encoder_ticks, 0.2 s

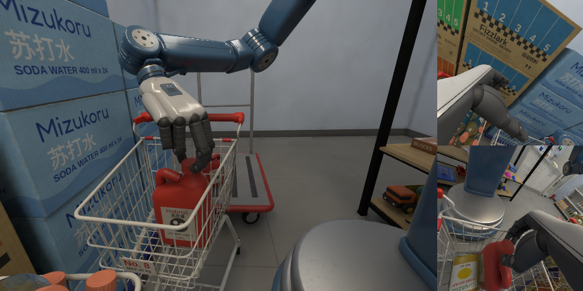R joints 33 27 -55 92 78 -92 -89, 518 -74 613, -1 -2 -100, -75 66 0, 39, tips 22 35 176, 33 97 178, 9 95 177, -15 61 79, -31 59 72. L joints -9 49 -5 142 26 -49 102, 594 204 957, 41 -80 -44, -88 -48 5, 136, tips 21 15 175, 30 -148 177, 6 -149 178, -18 -150 173, -40 -147 146. Torso joints 328. Camera 418 355 810, 7 -93 -35, -100 -6 -3
2419,2359,1426,3098,2939,997,1036,39,22,35,176,33,97,178,9,95,177,-15,61,79,-31,59,72,1948,2604,1986,3662,2340,1495,3204,136,21,15,175,30,-148,177,6,-149,178,-18,-150,173,-40,-147,146,328

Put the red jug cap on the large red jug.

2417,2358,1424,3092,2935,1001,1029,24,25,69,166,30,75,171,9,81,172,-14,60,79,-30,59,72,1948,2604,1986,3662,2340,1495,3203,136,21,15,175,30,-148,177,6,-149,178,-18,-150,173,-40,-147,146,328
